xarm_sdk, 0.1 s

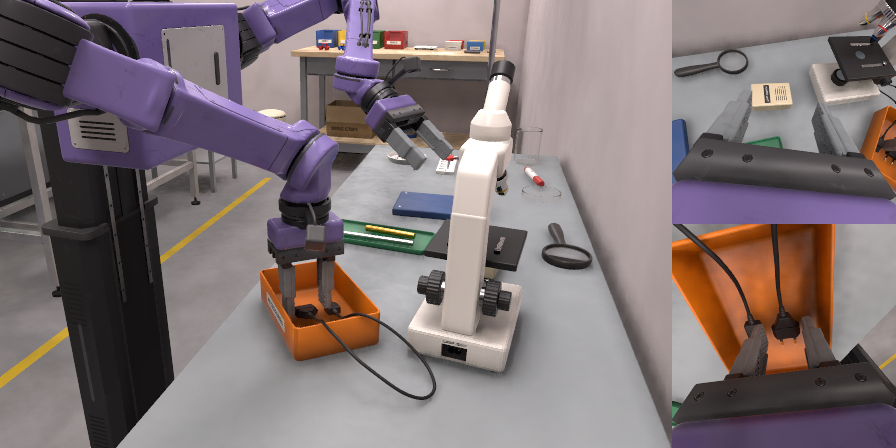R 405 -218 833, 0 0 -100, -77 -63 0, 43. L 527 71 984, 75 -33 -58, -41 -91 0, 75. Base. Camera 659 -884 1226, -28 89 -36, 95 30 0
right.set_servo_cartesian([405.0, -218.3, 832.6, -179.9, -0.2, -50.6])
right.set_gripper_position(393)
left.set_servo_cartesian([526.6, 70.8, 984.0, -179.9, -54.8, -24.1])
left.set_gripper_position(678)
base.move(0.0, 0.0, 0.0)

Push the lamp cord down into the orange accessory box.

right.set_servo_cartesian([404.8, -218.3, 832.6, -179.9, -0.2, -50.6])
